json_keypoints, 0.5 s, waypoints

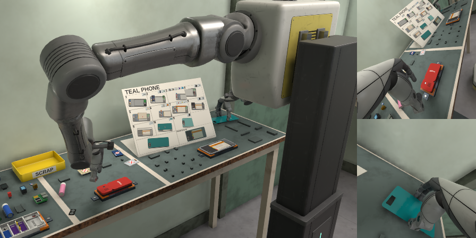R 624 -443 23, 1 0 -100, 97 -23 1, 60, tips 13 14 134, 26 90 135, 7 89 135, -11 43 72. L 396 444 96, -1 0 -100, -77 64 1, 20, tips 15 -25 122, 17 -76 124, 7 -47 80, -11 -43 71. Base. Camera -518 901 697, 69 -62 -37, -66 -75 2
{"right": {"points": [622.1, -442.8, 142.7, 584.9, -433.8, 22.2, 662.5, -452.2, 23.2], "thumb": [12.6, 13.7, 133.8], "index": [25.7, 90.2, 135.4], "middle": [6.6, 89.3, 134.9], "ring": [-10.7, 43.3, 71.7]}, "left": {"points": [396.3, 443.9, 216.2, 380.0, 456.8, 96.3, 411.1, 431.0, 96.1], "thumb": [15.5, -24.9, 121.8], "index": [17.5, -76.1, 123.5], "middle": [6.6, -46.8, 80.3], "ring": [-11.0, -43.4, 71.4]}, "base": [0.0, 0.0, 0.000]}

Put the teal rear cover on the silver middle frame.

{"right": {"points": [621.9, -442.1, 141.2, 593.5, -435.2, 20.8, 653.8, -449.5, 21.7], "thumb": [12.9, 25.0, 132.9], "index": [25.7, 87.8, 135.5], "middle": [6.6, 87.1, 134.9], "ring": [-10.7, 43.3, 69.2]}, "left": {"points": [396.6, 442.9, 215.8, 380.2, 456.0, 96.0, 411.5, 430.4, 95.7], "thumb": [15.7, -25.0, 122.3], "index": [17.2, -77.0, 123.2], "middle": [6.3, -47.0, 80.4], "ring": [-11.0, -43.5, 72.0]}, "base": [0.1, 0.0, 0.000]}
